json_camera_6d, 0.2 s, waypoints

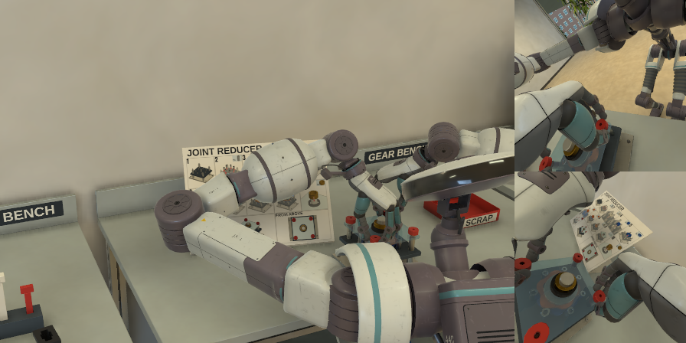R 367 106 1891, -4 92 40, -87 -23 43, 20, tips 16 38 152, 36 78 155, 9 79 154. L 306 166 1747, 1 92 38, -91 -15 38, 20, tips 24 -36 153, 35 -79 155, 8 -74 153. Base. Camera 959, 2 -92 -39
{"right": {"position": [0.367, 0.106, 1.891], "rotation": [-0.484, 0.333, -0.809, -0.874, -0.226, 0.429], "gripper": 0.020, "thumb": [0.016, 0.038, 0.152], "index": [0.036, 0.078, 0.155], "middle": [0.009, 0.079, 0.154]}, "left": {"position": [0.306, 0.166, 1.747], "rotation": [-0.413, 0.351, -0.841, -0.911, -0.153, 0.384], "gripper": 0.020, "thumb": [0.024, -0.036, 0.153], "index": [0.035, -0.079, 0.155], "middle": [0.008, -0.074, 0.153]}, "base": [0.000, 0.000, 0.000]}

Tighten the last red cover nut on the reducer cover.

{"right": {"position": [0.367, 0.106, 1.891], "rotation": [-0.349, 0.360, -0.865, -0.936, -0.174, 0.305], "gripper": 0.026, "thumb": [0.017, 0.034, 0.152], "index": [0.035, 0.082, 0.155], "middle": [0.009, 0.084, 0.154]}, "left": {"position": [0.305, 0.167, 1.746], "rotation": [-0.274, 0.373, -0.886, -0.962, -0.099, 0.255], "gripper": 0.025, "thumb": [0.023, -0.033, 0.153], "index": [0.035, -0.084, 0.155], "middle": [0.009, -0.080, 0.153]}, "base": [0.000, 0.000, 0.000]}
